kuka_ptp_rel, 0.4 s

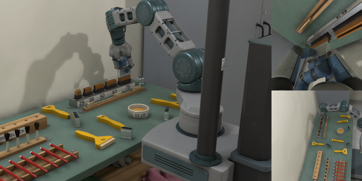R joints 45 -40 45 69 36 48 -39, 684 -310 107, 16 -40 -90, 99 8 14, 13, tips 0 -15 157, -15 0 128, 0 17 161, 23 0 97. Torso joints 567. Base. Camera -534 1012 615, 62 -72 -33, -75 -66 2

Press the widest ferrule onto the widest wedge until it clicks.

PTP_REL {A1 0.36, A2 -0.35, A3 0.77, A4 0.75, A5 -0.95, A6 -1.24, A7 1.28}
GRIP(0.0)
